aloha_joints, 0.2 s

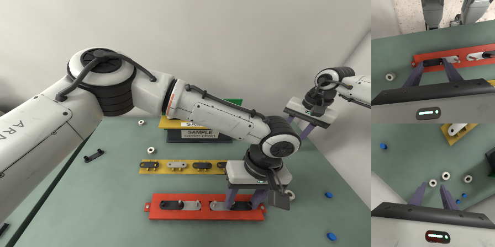R joints 93 46 -99 67 -86 85 -120, 566 -367 58, 0 0 -100, 64 77 0, 48. L joints 101 -13 -106 85 110 -71 98, 307 -137 41, -12 -1 -99, -10 100 0, 63. Torso joints 310. Base. Camera 153 9 485, 73 8 -68, 11 -99 0
[1.758, -0.226, -1.856, 1.492, 1.915, -1.248, 1.718, 0.49, 1.621, 0.808, -1.720, 1.169, -1.497, 1.481, -2.096, 0.37, 0.310, 0.000, 0.000, 0.000]

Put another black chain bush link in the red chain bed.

[1.757, -0.227, -1.858, 1.492, 1.914, -1.247, 1.718, 0.61, 1.620, 0.808, -1.720, 1.168, -1.497, 1.481, -2.097, 0.37, 0.309, 0.000, 0.000, 0.000]
